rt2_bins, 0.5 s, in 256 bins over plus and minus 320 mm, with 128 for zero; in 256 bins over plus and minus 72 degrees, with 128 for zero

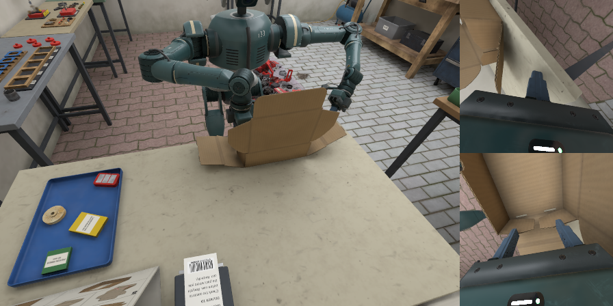R 496 -129 87, 0 0 -100, 100 -1 0, 76. L 425 285 23, 47 -60 -65, -13 68 -72, 0. Base. Camera 1047 -304 618, -66 17 -73, 24 97 1

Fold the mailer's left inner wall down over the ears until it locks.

0 128 128 128 128 128 128 78 147 119 128 129 127 127 255 128 128 128
